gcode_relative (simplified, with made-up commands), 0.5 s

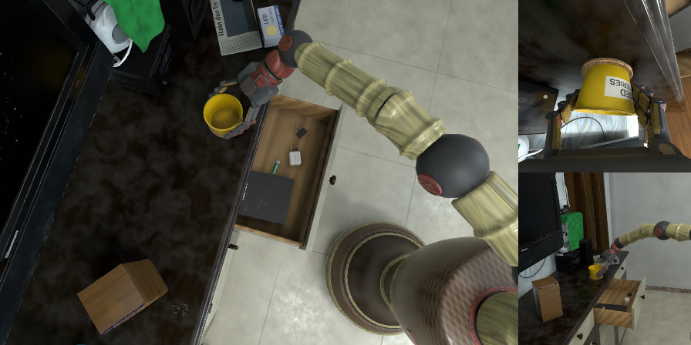R 381 -805 991, 77 -1 -64, -8 99 -11, 94. Camera 447 -475 1890, -9 -16 -98, -87 49 0

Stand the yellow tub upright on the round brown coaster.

G91 G1 X0.0 Y-0.4 Z-1.3 A0.0 B0.0 C0.0 S114.7
